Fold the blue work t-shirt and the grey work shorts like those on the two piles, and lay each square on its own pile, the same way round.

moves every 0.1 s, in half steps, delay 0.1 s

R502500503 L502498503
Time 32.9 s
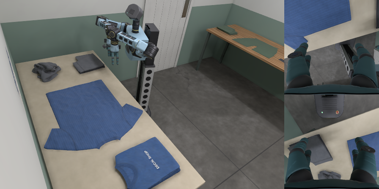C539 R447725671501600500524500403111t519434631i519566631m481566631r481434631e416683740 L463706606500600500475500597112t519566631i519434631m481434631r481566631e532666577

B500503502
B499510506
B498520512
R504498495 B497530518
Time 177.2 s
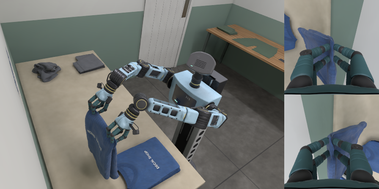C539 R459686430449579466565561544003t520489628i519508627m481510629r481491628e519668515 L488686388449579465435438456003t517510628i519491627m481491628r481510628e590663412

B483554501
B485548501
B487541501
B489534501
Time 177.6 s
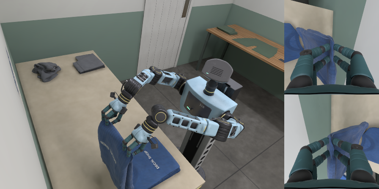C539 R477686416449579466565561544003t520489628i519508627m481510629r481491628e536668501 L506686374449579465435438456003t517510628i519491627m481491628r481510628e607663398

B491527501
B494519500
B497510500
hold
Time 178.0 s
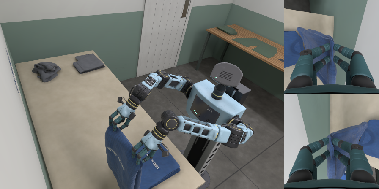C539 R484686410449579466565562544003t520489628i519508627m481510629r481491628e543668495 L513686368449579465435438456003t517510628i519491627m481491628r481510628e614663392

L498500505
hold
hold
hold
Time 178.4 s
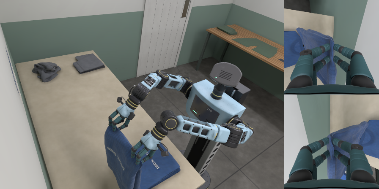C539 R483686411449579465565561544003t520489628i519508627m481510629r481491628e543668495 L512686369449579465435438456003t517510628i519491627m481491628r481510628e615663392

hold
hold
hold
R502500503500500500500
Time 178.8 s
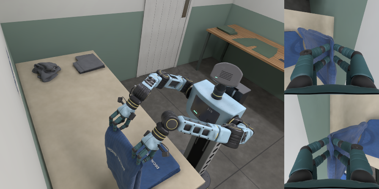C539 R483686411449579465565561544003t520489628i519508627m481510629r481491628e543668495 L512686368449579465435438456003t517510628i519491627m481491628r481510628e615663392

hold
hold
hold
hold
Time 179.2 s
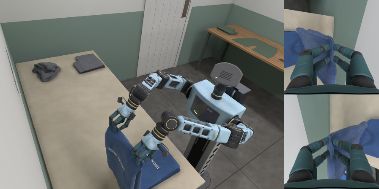C539 R483686410449579466566561544003t520489628i519508627m481510629r481491628e543668495 L512686369449579465435438456003t517510628i519491627m481491628r481510628e615663392

hold
hold
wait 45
R495500503499500503500 L495500498
R486504499 L485502497499500503500
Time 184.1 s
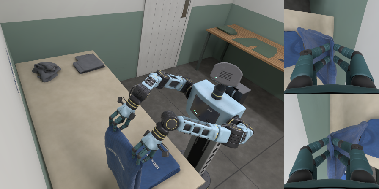C539 R483686410449579466566561544003t520489628i519508627m481510629r481491628e543668495 L512686368449579465435438456003t517510628i519491627m481491628r481510628e614663392

R474510498497500504500 L472508495
R467514498496500505500 L466512496498500505500
R468516500497500506500 L465516499497500506500
R471518502 L469518501
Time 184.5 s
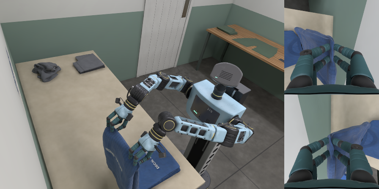C539 R479688410448578465565563543003t520489628i519508627m481510629r481491628e544670493 L507688367448578465436437456003t517510628i519491627m481491628r481510628e609666396

R479520503498500505500 L479520503496500505500m500536472
R484522504497500504500 L486522503
R490526506 L491524505497500504500
R495528507 L494528506
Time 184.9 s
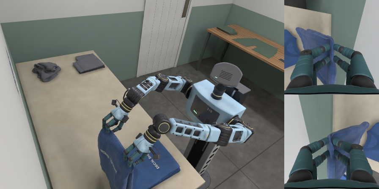C539 R475691410446576464564565542003t520489628i519508627m481510629r481491628e543672492 L503691367446576464437435457003t517510628i519491627m481491628r481510628e607669398

R502528508499498503500 L501528506
R508528510 L508530507
R519532514 L521532513
R531536519500500500500 L531536519
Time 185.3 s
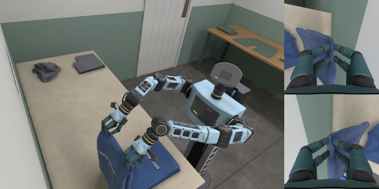C539 R474696411446576463563566542003t520489628i519508627m481510629r481491628e539673498 L502696368446576463437435458003t517510628i519491627m481491628r481510628e609669394

R540540526501500497500 L541538525502500499500
R546540529e479498553 L548540528
R548540533 L549540530503500498500
R547540531 L549540530
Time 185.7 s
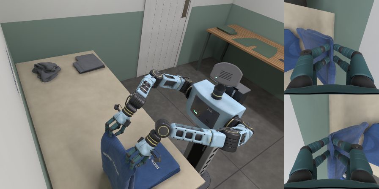C539 R479702414446576464563565542002t520489628i519508627m481510629r481491628e535674505 L507702371446576463437435458003t517510628i519491627m481491628r481510628e614667389

R547538531503498496500 L547538531
R547538531 L546538529503500496500
R547536531 L547538531
R548536533 L549536530
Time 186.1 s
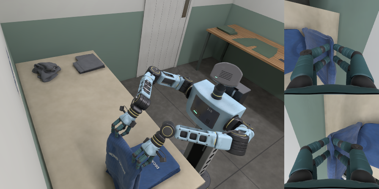C539 R487709419447577464564564543002t520489628i519508627m481510629r481491628e532674515 L515709377447577464436436457003t517510628i519491627m481491628r481510628e621665383

R551536534502500499500 L550536532
R551536534503500498500 L551536531
R551536534e496500530 L552536533503500496500e524492489
R550538532503500496500e498500529 L552536533
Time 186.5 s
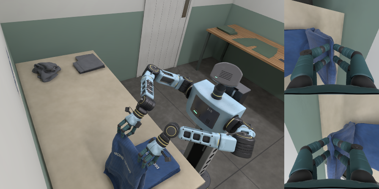C539 R495715424447577465564563543002t520489628i519508627m481510629r481491628e531674521 L523715382447577465436436457003t517510628i519491627m481491628r481510628e627664380

R550538532 L550538532
R550538532 L550536532
R550538532 L550538532503498498500
R550538532503498496500 L550538532
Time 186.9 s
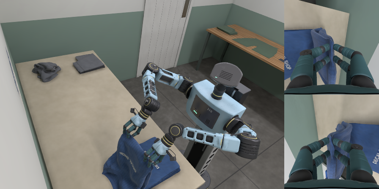C539 R503722429448578465565562543002t520489628i519508627m481510629r481491628e531675525 L531721387448578465435437457003t517510628i519491627m481491628r481510628e630663378

R548538533 L550538532503498496500
R548538533 L549538530
R548538533 L547538531501500497500
R549538530502500499500 L547540531
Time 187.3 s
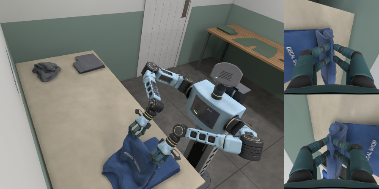C539 R510728434449579466566561544002t520489628i519508627m481510629r481491628e530676529 L539728392449579466435439456003t517510628i519491627m481491628r481510628e633664377

R549540530503500498500 L549540530503500498500e507500496
R549540530 L550540532
R547540531503498496500 L549538530503500496500
R547540531e499508510 L549540530
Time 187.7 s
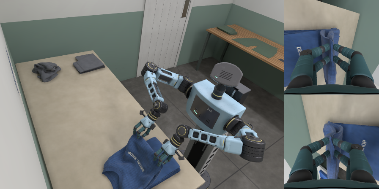C539 R517734439450580467566560544002t520489628i519508627m481510629r481491628e530678531 L545734396450580467434440455003t517510628i519491627m481491628r481510628e634663376

R547540531503500496500e498506508 L547540531
R547540531 L547540531503498496500
R546540529503500496500 L546540529
R546540529 L545540528503500496500
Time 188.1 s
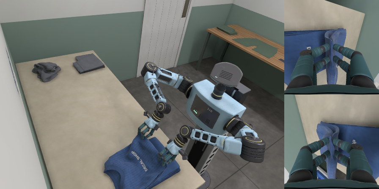C539 R525741444451581467568559545002t520489628i519508627m481510629r481491628e529679533 L554741402451581467433441455003t517510628i519491627m481491628r481510628e634664376

R546540529503498496500 L546542529503500496500
R547542531504500495500 L546542529504500495500
R546544529504500495500 L547544531504500495500
R546544529504500495500 L546544529504500495500e487512501
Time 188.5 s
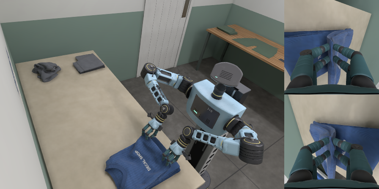C539 R532748449453582468569557546002t520489628i519508627m481510629r481491628e529682533 L561748406453582468432443454003t517510628i519491627m481491628r481510628e632667375

R546544529504498495500 L546544529505500493500e484512504
R543542529505498493500 L543542529
R542540527505498493500 L541540528505500493500
R539538524505500493500 L539538524
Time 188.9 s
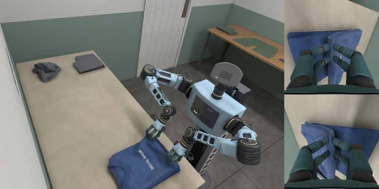C539 R539756453456585470570553547002t520489628i519508627m481510629r481491628e528685533 L568755411456584470430446453003t517510628i519491627m481491628r481510628e630669375

R535534522 L535534522506498494500
R532530521504500495500e496508493 L531530519504498495500
R529526518e499506489 L529526518503500494500
R525524516504498495500 L525522516
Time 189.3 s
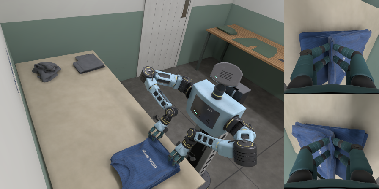C539 R545761457458586472572550548003t520489628i519508627m481510629r481491628e527687531 L573761415458586472428450452003t517510628i519491627m481490628r481510628e628671375

R521520513 L521520513503500496500
R518516513503500496500 L520518512503498496500
R515512510503500496500 L517514509
R511510508 L511510508503500498500
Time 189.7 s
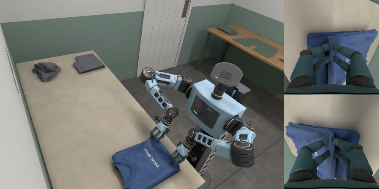C539 R548765459460588473573548549003t520489628i519508627m481510629r481491628e527688530 L576765417460588473427452451003t517510628i519491627m481490628r481510628e626673375

L507504505502500499500i500536472m500537471
L504502503
hold
hold
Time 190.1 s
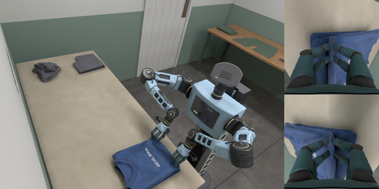C539 R549766460461588474573547549003t520489628i519508627m481510629r481491628e527689530 L577766417461588474427453451003t517510628i519491628m481490628r481510628e626674375

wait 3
L500498500
hold
R500500500
hold
hold
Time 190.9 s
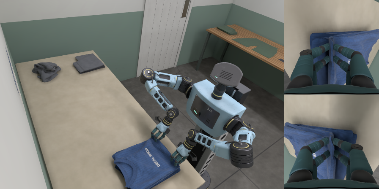C539 R549766459461588474573547549003t520489628i519508627m481510629r481491628e527689530 L577766417461588474427453451003t517510628i519491628m481490628r481510628e626674375

R503498501
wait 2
R504500503 L504500503
R505502504502498499500 L506502503502500499500
R507506505503498496500 L507504505503500496500
R510506506504500495500 L510506506504500495500
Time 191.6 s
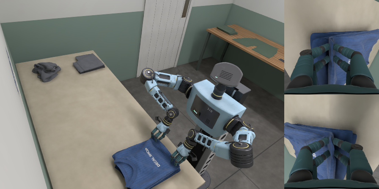C539 R549766460461588474573547549003t520489628i519508627m481510629r481491628e527689530 L577766417461588474426453451003t517510628i519491628m481490628r481510628e626674375

R511508508503500494500 L511508508503498494500
R511508508503500494500 L511508508505498493500e497500502
R512508509505500493500 L511508508
R512508509m500461469 L511508508506500494500
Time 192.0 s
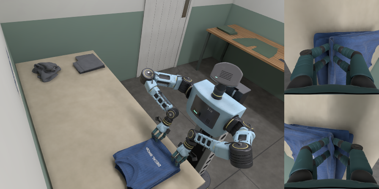C539 R550768461464590476575543550003t520489628i519508627m481511629r481491628e527690530 L579767418465590476425457450003t517509628i519491628m481490628r481509628e625674375

R511508508506498494500 L512508509506500494500
R511508508504498495500 L511508508505500493500
R510506506504498495500 L510508506
R508506507503500496500i500465472 L508506507503500496500
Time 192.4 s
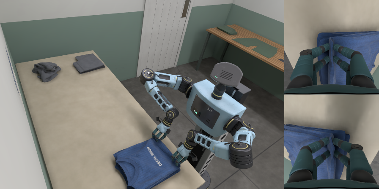C539 R552769462467592478576539551003t520489628i519508628m481511629r481491627e527690530 L580769420468592478423461449003t517509628i519491628m481490628r481509628e625675375

R507504505503500496500
hold
hold
L503500501
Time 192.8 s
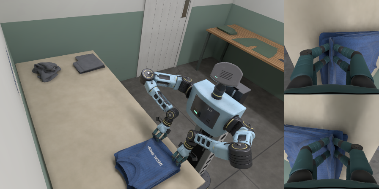C539 R553770462469593479577538551003t520489628i519508628m481511629r481491627e527690530 L581769420469593479423462449003t517509628i519491628m481490628r481509628e625675375

R501500502
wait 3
R503500501
L503500501501498497500t501475485i500536473m500536472r500464472
R503500501501500497500 Lt501476486i500534475m500535474r500465474
R503500501503500496500i500465473r500535473 L502500499503500496500t501477487i500533476m500534475r500466475
Rt499519491i500473483m500469480r500528483 L502498499t501483492i500526485m500527484r500474484
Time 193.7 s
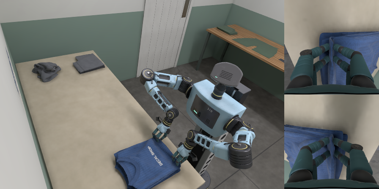C539 R553770462469593479577537551003t520489628i519508628m481511629r481491627e527690530 L581770420470593479423463448003t517509628i519491628m481490628r481509628e625675375

R502500499503498496500t499504499i500493497m500490495r500507497 L503498498503500496500t501498499i500507497m500507497r500493497
R502500499504498495500t499493503i500509503m500507501r500491503 L504498500504500495500t501509502i500492502m500493502r500508502
R503498501505500493500t499488503i500514503m500511502r500486504 L503500501504500495500t501513503i500487503m500488503r500513503
R504498503505500493500t499488502i500514502m500512501r500485503 L503500501505500493500t501513503i500486503m500487502r500514503
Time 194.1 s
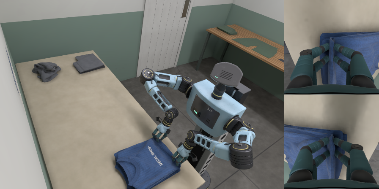C539 R553770462472594481578534552011t519485630i519513630m481514630r481487629e527690530 L581769420472594481422466448011t518514629i519487629m481486630r481513629e626675374

R505498502505500493500t499489501i500511501m500510501r500487502 L504498503505498493500t500509501i500489501m500489501r500511501
R506498503505500493500t500495500i500505500m500505500r500494500 L507498505507500492500t500504500i500495500m500495500r500505500
R510496506507500492500t500497500i500504500m500504500r500496500 L510496506507500492500t500503500i500496500m500496500r500504500
R510496506507500492500i500502500r500499500 L511496508507500492500i500498500m500498500r500502500
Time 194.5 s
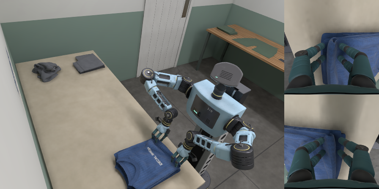C539 R554769463476596484579529553035t518474631i519525631m481525631r481474631e527690531 L582769421476596484421471447034t519525631i519475631m481475631r481525631e627675374

R511496508507500492500t500497500i500504500m500504500r500497500 L511496508504500491500t500503500i500496500m500496500r500504500
R511496508504500491500i500503500 L511496508504500491500m500497500
R510494506504500491500m500503500r500497500 L510494506504500491500t500502500i500497500r500503500
R510492506506500490500t500499500 L510492506507500492500
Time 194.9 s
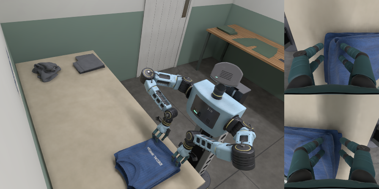C539 R555769464480597487581524554040t518471631i519528631m481528631r481472631e527689532 L584769422481597487419476446041t519528631i519472631m481472631r481528631e628675373

R510486506508500489500t500499500i500501500 L510486506508500489500t500501500m500499500
R508480507508500489500r500499500 L509480504508500489500t500501500
R508472507509500488500t500499500i500501500m500501500r500499500 L509472504509500488500t500501500i500499500m500499500r500501500e517488497
R508464507509500488500 L508464507509500488500t500501500m500499500
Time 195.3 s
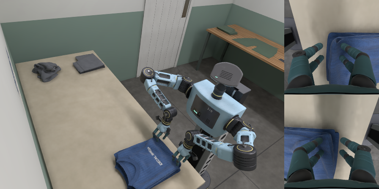C539 R557767465486599490582517555042t518471631i519529631m481529631r481471631e527688533 L585767422486599491418483445043t519529631i519471631m481471631r481529631e630674372

R507458505509500488500t500499500i500502500m500501500r500499500 L508458507509500488500t500501500i500499500m500498500r500501500
R506456503508500489500i500501500m500501500r500499500 L507456505507500487500t500501500i500499500m500499500r500501500
R504454503508500489500t500497500i500503500m500503500r500497500 L504454503508500489500t500503500i500497500m500497500r500503500
R500454500 L500452500
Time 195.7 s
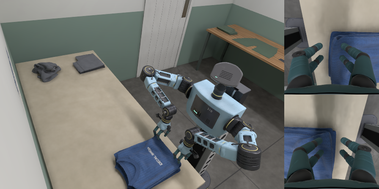C539 R558760466493600495583508556044t518470631i519530631m481530631r481470631e528686534 L586760423493600495417492444044t519530631i519470631m481470631r481530631e633672372

R496452497503500494500t500496500i500504500m500504500r500496500 L496452497503500494500t500504500i500496500m500496500r500504500
R492450493503500496500e505478504 L492450493
R485446490t500496500i500504500m500504500r500496500e507474501 L485446490503500496500t500504500i500496500m500496500r500504500
R479444487502500499500 L479444487
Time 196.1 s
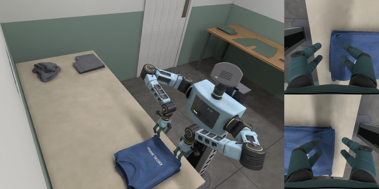C539 R557752465497600497583504556052t518466631i519534631m481534631r481466631e529682535 L585752423496600497417495444052t519534631i519466631m481466631r481534631e636670372

R475440484502500499500t500496500i500504500m500504500r500496500 L475440484t500504500i500496500m500496500r500504500
R470438480503500496500 L470438480501500497500
R465434478t500497500i500504500m500504500r500496500 L465434478501500497500t500503500i500496500m500496500r500504500
R460432474 L460432474501500497500
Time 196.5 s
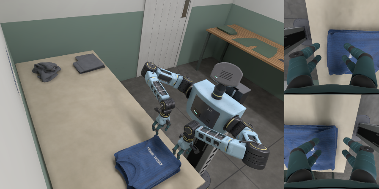C539 R553744463497600498583503556059t518462631i519537631m481537631r481463631e529680535 L582744420497600498417497444059t519538631i519463631m481463631r481537631e638668372

R457430471502500499500t500497500i500504500m500504500r500496500 L457428471t500503500i500496500m500496500r500504500e495482512
R453426469502500499500t500497500 L453426469501500497500t500503500e492482514
R452424467502500499500t500497500i500503500m500503500r500497500 L450426468t500503500i500497500m500497500r500503500e486482517
R457434471 L455434472502500499500
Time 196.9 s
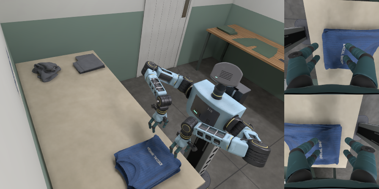C539 R546733458499600499583501556065t518459631i519541631m481541631r481459631e530677533 L575732416499600499417499444066t519541631i519459631m481459631r481541631e638666373

R464446476r500498500 L464446476i500498500r500502500
R478466485500500500500i500501500m500501500 L479466487m500499500
L492482493500500500500
hold
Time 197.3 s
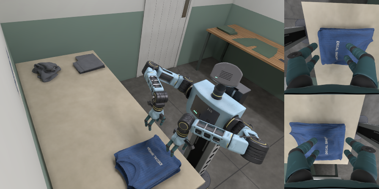C539 R539723454500600500583500556069t518457631i519542631m481542631r481457631e531674529 L568723411500600500417500444069t519543631i519457631m481458631r481543631e635664375

hold
hold
hold
B500498500
B501494500
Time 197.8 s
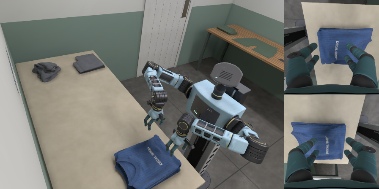C539 R539723453500600500583500556069t518457631i519543631m481543631r481457631e531674529 L568722411500600500417500444070t519543631i519457631m481457631r481543631e635664376

B502490500
B502486500
B503482500
B503478500
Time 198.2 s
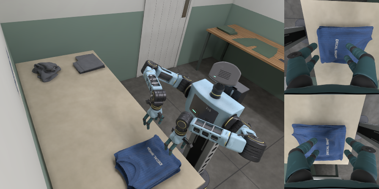C539 R537723456500600500583500556069t518457631i519543631m481543631r481457631e528674532 L565722413500600500417500444070t519543631i519457631m481457631r481543631e633664378

B504474500
B505470500
B505466500
B506463500
